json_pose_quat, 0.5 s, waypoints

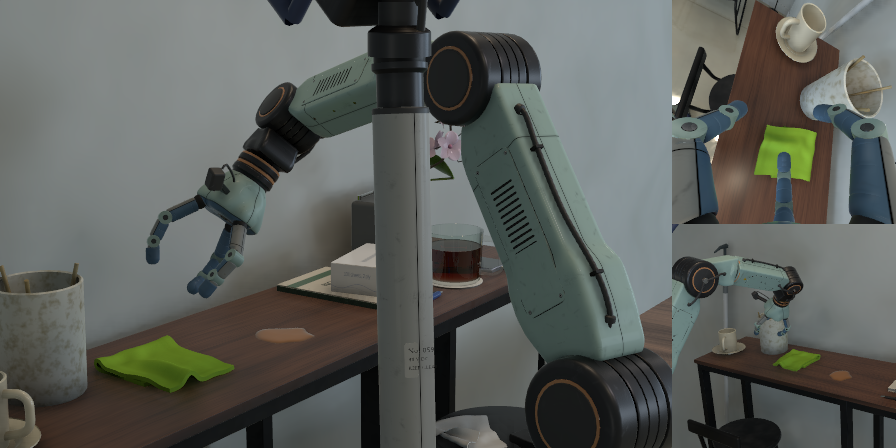R 380 415 1164, -26 59 -76, 86 50 10, 81, tips 0 -54 146, 39 23 147, -39 23 147. Camera -1041 400 1539, 97 -12 -22, -13 -99 -1
{"arm": {"position": [0.380, 0.415, 1.164], "rotation": [0.273, -0.453, -0.823, -0.210], "gripper": 0.081, "thumb": [0.000, -0.054, 0.146], "index": [0.039, 0.023, 0.147], "middle": [-0.039, 0.023, 0.147]}}

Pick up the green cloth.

{"arm": {"position": [0.462, 0.451, 1.111], "rotation": [0.120, -0.560, -0.800, -0.177], "gripper": 0.063, "thumb": [0.000, -0.041, 0.147], "index": [0.036, 0.021, 0.147], "middle": [-0.036, 0.021, 0.147]}}
